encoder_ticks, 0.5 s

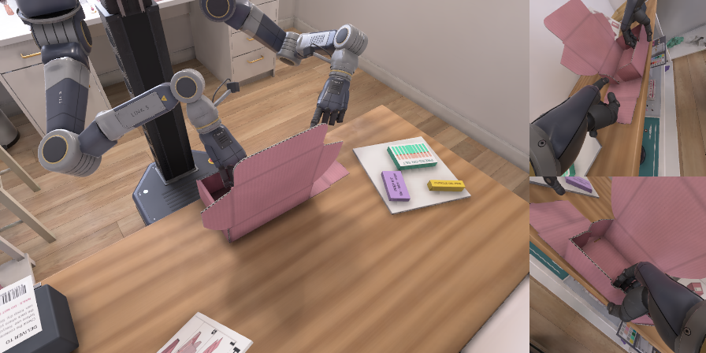R joints 18 64 -71 99 36 -92 56, 500 -4 45, -5 0 -100, 98 18 -5, 30, tips 16 24 124, 21 70 126, 4 70 125, -13 70 122, -28 72 109. L joints 63 56 -54 87 84 -87 -46, 507 283 60, 8 -12 -99, -56 82 -14, 0, tips 30 -83 87, 27 -143 97, 5 -40 64, -10 -38 58, -17 -28 74. Torso joints 459. Base. Camera 948 -236 639, -51 38 -77, 57 82 2
2251,2780,1241,3170,2459,1001,2684,30,16,24,124,21,70,126,4,70,125,-13,70,122,-28,72,109,2763,2686,1433,3036,2999,1062,1526,0,30,-83,87,27,-143,97,5,-40,64,-10,-38,58,-17,-28,74,459,0,0,2048

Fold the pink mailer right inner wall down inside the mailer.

2251,2780,1242,3170,2459,1000,2684,20,15,28,124,21,64,126,4,65,125,-13,65,122,-28,67,109,2763,2686,1433,3036,2999,1062,1526,0,30,-83,87,27,-143,97,5,-40,64,-10,-37,58,-17,-29,65,459,0,0,2048
